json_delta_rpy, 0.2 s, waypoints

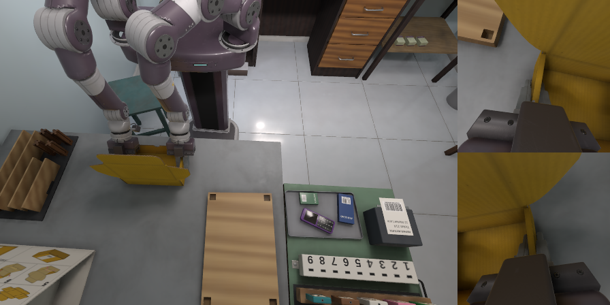R 448 -193 27, 61 4 -79, 7 -100 0, 14. L 434 17 26, 61 4 -79, 9 -100 1, 14. Base. Camera 730 231 799, -45 -6 -89, -10 99 -1

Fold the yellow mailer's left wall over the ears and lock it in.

{"right": {"position": {"x": 1.9, "y": 4.5, "z": 5.0}, "rotation": {"roll": 0.1, "pitch": -1.6, "yaw": -0.6}, "grip": 0.31}, "left": {"position": {"x": 5.0, "y": 7.9, "z": 6.3}, "rotation": {"roll": 0.6, "pitch": -1.7, "yaw": -1.1}, "grip": 0.31}}
